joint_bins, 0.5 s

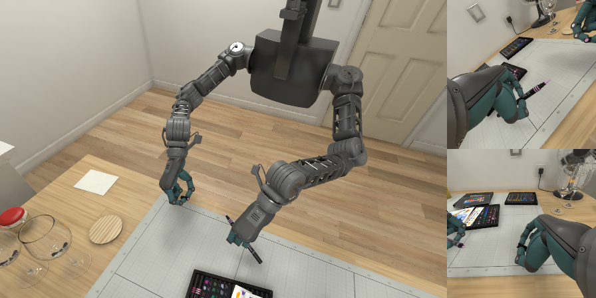R joints 64 20 -51 70 49 -60 58, 735 -45 73, 5 55 -83, 99 -14 -3, 0, tips 18 34 107, 21 55 108, 6 45 63, -11 43 56. L joints 62 20 -43 66 43 -68 19, 743 145 52, 3 -11 -99, -98 20 -6, 2, tips 18 -31 107, 20 -52 109, 6 -45 64, -10 -43 57. Torso joints 158. Base. Camera 1024 237 653, -65 -36 -67, -51 86 3

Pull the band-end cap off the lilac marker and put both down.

130 120 106 116 104 124 135 0 128 128 128 128 128 128 128 128 128 128 128 128 134 120 105 119 103 122 117 0 128 128 128 128 128 128 128 128 128 128 128 128 128 128 128 128
